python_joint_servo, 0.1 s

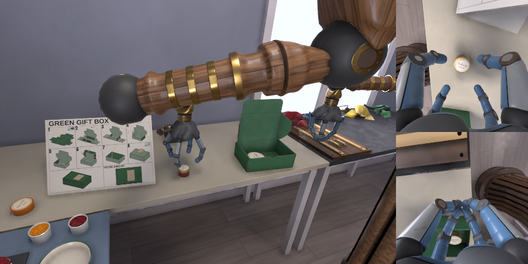R joints 71 74 -108 131 66 -87 -66, 481 -284 141, 0 0 -100, -62 78 0, 6, tips 0 -13 179, 13 0 179, 0 13 179, -13 0 179. L joints 74 77 -109 111 71 -77 -86, 571 412 97, 0 0 -100, 61 79 0, 103, tips 0 61 179, 61 0 179, 0 -61 179, -61 0 179. Torso joints 396. Base. Camera -239 662 632, 84 -32 -44, -34 -94 4
right.servo_j([1.245, 1.296, -1.882, 2.287, 1.156, -1.524, -1.148])
right.gripper.move(0.006)
right.move_thumb(0.000, -0.013, 0.179)
right.move_index(0.013, 0.000, 0.179)
right.move_middle(0.000, 0.013, 0.179)
right.move_ring(-0.013, 0.000, 0.179)
left.servo_j([1.285, 1.350, -1.895, 1.932, 1.240, -1.352, -1.505])
left.gripper.move(0.103)
left.move_thumb(0.000, 0.061, 0.179)
left.move_index(0.061, 0.000, 0.179)
left.move_middle(0.000, -0.061, 0.179)
left.move_ring(-0.061, 0.000, 0.179)
torso.move(0.396)
base.move(0.000, 0.000, 0.000)

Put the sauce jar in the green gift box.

right.gripper.move(0.004)
right.move_thumb(0.000, -0.012, 0.179)
right.move_index(0.012, 0.001, 0.179)
right.move_middle(0.000, 0.011, 0.178)
right.move_ring(-0.012, 0.000, 0.179)
left.servo_j([1.281, 1.319, -1.921, 1.899, 1.208, -1.330, -1.509])
left.gripper.move(0.093)
left.move_thumb(0.000, 0.056, 0.179)
left.move_index(0.056, 0.000, 0.179)
left.move_middle(0.000, -0.057, 0.179)
left.move_ring(-0.057, 0.000, 0.179)
